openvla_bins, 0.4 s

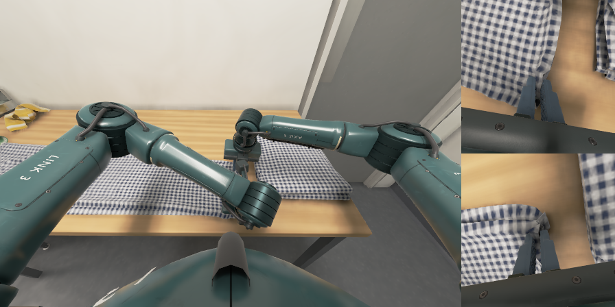R 24 50 577, -12 61 78, 99 9 8, 8. L 24 150 470, -12 31 94, 99 10 9, 9. Base. Head 0 43. Camera 1279, 0 -73 -68

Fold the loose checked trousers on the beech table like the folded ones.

121 106 108 132 132 124 10 120 108 108 131 134 122 11 128 128 128 128 128
